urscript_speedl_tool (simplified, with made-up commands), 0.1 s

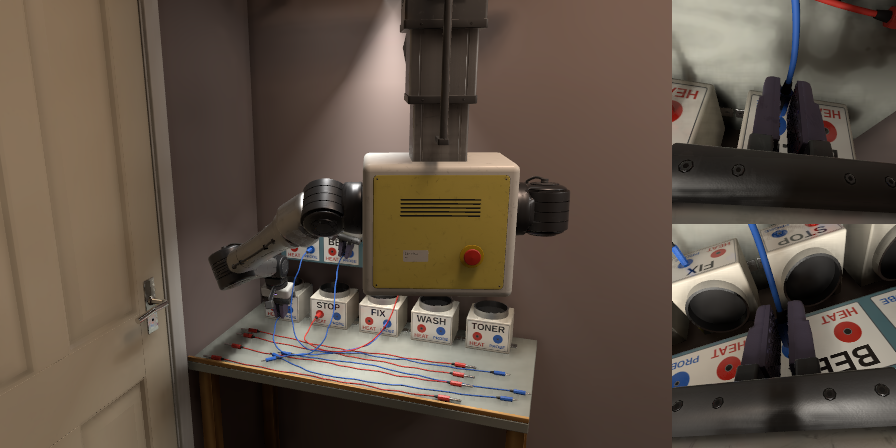R 23 560 1767, -15 97 18, -91 -20 35, 11. L -186 774 1807, 8 98 20, -94 0 34, 10. Base. Camera 838, 0 26 97, 100 1 0

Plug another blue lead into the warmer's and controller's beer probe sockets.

right: speedl(in_tool([-0.026, -0.007, 0.045, 0.00, 0.00, 0.00]), a=5)
right: rq_move(255)
left: speedl(in_tool([-0.035, 0.006, 0.036, 0.00, 0.00, 0.00]), a=5)
left: rq_move(255)
set_base([0.000, 0.000, 0.00])
